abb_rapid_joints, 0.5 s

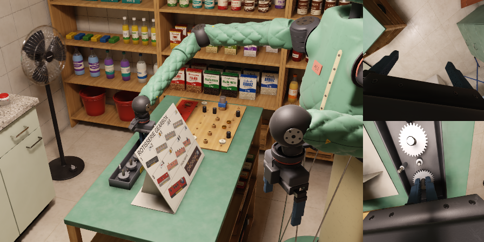R joints 74 57 -100 90 -100 67 -17, 784 -438 52, 0 0 -100, 79 -61 0, 11. L joints 116 76 -105 102 98 -98 26, 694 581 486, 0 0 -100, 0 100 0, 110. Torso joints 888. Base. Camera 1138 1199 1135, -27 -82 -50, -94 33 -3
T_ROB_R: MoveAbsJ [74.3,57.1,-99.7,90.3,-99.7,67.0,-16.6], vmax, fine, tool0;
T_ROB_R: g_MoveTo 11.1;
T_ROB_L: MoveAbsJ [116.1,76.3,-105.3,102.1,97.9,-98.3,25.6], vmax, fine, tool0;
T_ROB_L: g_MoveTo 110.0;
Set_torso [888.1];
Set_base [0.0,0.0,0.0];

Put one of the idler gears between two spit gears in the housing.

T_ROB_R: MoveAbsJ [74.8,57.4,-99.4,90.9,-99.5,67.8,-16.5], vmax, fine, tool0;
T_ROB_R: g_MoveTo 24.1;
